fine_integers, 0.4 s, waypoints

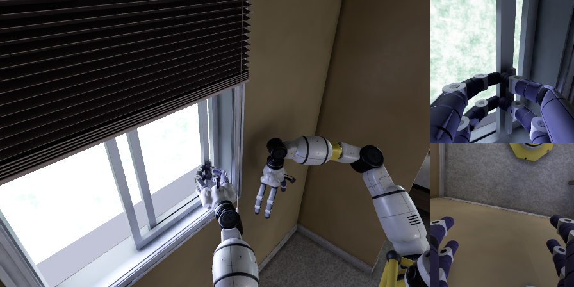R 734 -355 1099, 0 0 -100, 0 100 0, 202, tips 29 -117 235, 29 116 235, -29 116 235, -29 -116 235. L 983 -102 1358, 76 -65 0, -65 -76 0, 0, tips 29 5 233, 29 -13 235, -29 -15 235, -29 3 230. Camera 391 727 2170, 46 -71 -54, -85 -53 -2
73410,-35460,109854,-17,-31393,36,20170,2948,-11660,23465,2948,11638,23471,-2948,11638,23471,-2948,-11637,23472,98267,-10228,135751,18109,-6639,18076,0,2937,526,23275,2948,-1305,23461,-2948,-1511,23512,-2948,262,22969

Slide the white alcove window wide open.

73428,-35605,109860,-11,-31409,-6,20170,2948,-11659,23465,2948,11634,23473,-2948,11634,23473,-2948,-11634,23473,96901,-15590,135751,17947,-6898,17881,0,2944,-1618,22112,2948,2763,21349,-2948,2536,21396,-2948,-2326,21558
